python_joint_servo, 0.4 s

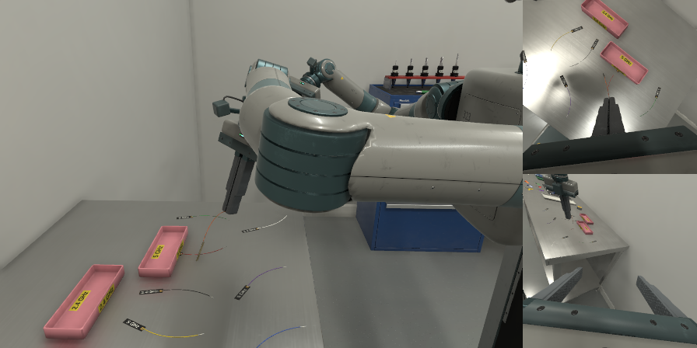R joints -8 68 38 117 -76 68 -38, 530 -459 180, 67 56 -49, 72 -65 25, 128. L joints 96 17 -86 104 -100 99 132, 611 19 94, 28 9 -95, 71 -69 14, 1. Torso joints 599. Camera 528 682 425, 3 -93 -36, -100 -3 0
right.servo_j([-0.132, 1.183, 0.657, 2.044, -1.325, 1.194, -0.664])
right.gripper.move(0.128)
left.servo_j([1.679, 0.291, -1.493, 1.807, -1.741, 1.727, 2.308])
left.gripper.move(0.001)
torso.move(0.599)

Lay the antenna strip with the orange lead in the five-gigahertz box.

right.servo_j([-0.132, 1.182, 0.655, 2.044, -1.327, 1.192, -0.665])
left.servo_j([1.752, 0.336, -1.524, 1.846, -1.793, 1.681, 1.904])
left.gripper.move(0.005)
torso.move(0.600)
